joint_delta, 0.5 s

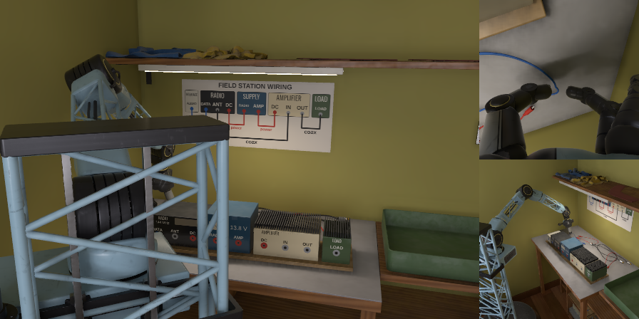R joints 1 62 -33 77 53 41 -88, 889 -289 41, 27 -2 -96, 81 55 22, 24, tips 0 -25 158, 30 125 157, 0 22 160, -30 125 157. Torso joints 536. Base. Camera -719 98 636, 88 -40 -24, -41 -91 1

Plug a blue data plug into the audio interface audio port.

R467479425521484521619498t500501500i500500501m500499500r500500500 T502 B500500500
